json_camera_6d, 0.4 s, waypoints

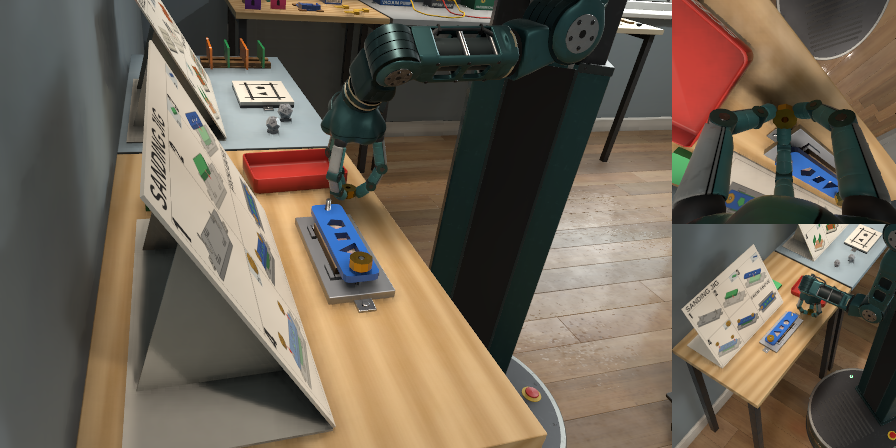R 18 -59 876, -9 86 51, 52 47 -71, 21, tips 0 -19 151, 18 10 151, -15 9 150. Base. Camera 432, 9 -86 -51
{"arm": {"position": [0.018, -0.059, 0.876], "rotation": [0.851, -0.200, 0.486, 0.518, 0.473, -0.712], "gripper": 0.021, "thumb": [0.000, -0.019, 0.151], "index": [0.018, 0.010, 0.151], "middle": [-0.015, 0.009, 0.150]}, "base": [0.000, 0.000, 0.000]}

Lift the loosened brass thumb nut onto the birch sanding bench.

{"arm": {"position": [0.017, -0.042, 0.887], "rotation": [0.860, -0.190, 0.473, 0.502, 0.477, -0.721], "gripper": 0.025, "thumb": [0.000, -0.021, 0.150], "index": [0.020, 0.012, 0.151], "middle": [-0.017, 0.011, 0.150]}, "base": [0.000, 0.000, 0.000]}
